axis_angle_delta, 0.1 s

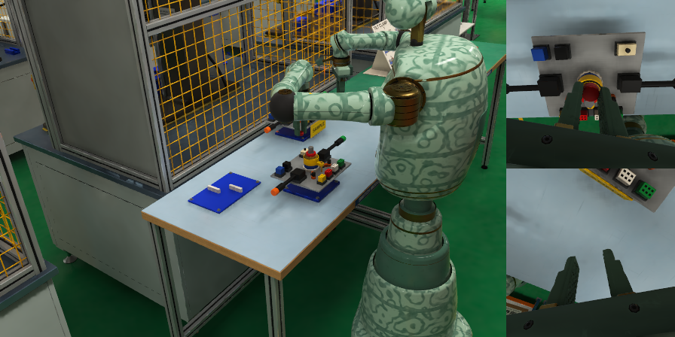R 370 -328 211, 1 -1 -100, 48 -88 1, 32. L 405 59 215, 0 1 -100, -49 -87 -1, 20. Base. Camera -151 1610 990, 38 -79 -49, -91 -40 -7

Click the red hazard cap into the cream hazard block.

right position: 0.0 0.0 0.0; rotation: 0.99 -0.08 -0.08 0.1
left position: 0.7 -5.3 0.0; rotation: -0.90 -0.44 -0.04 0.6; gripper: 0.0
base: 0.0 0.0 0.0
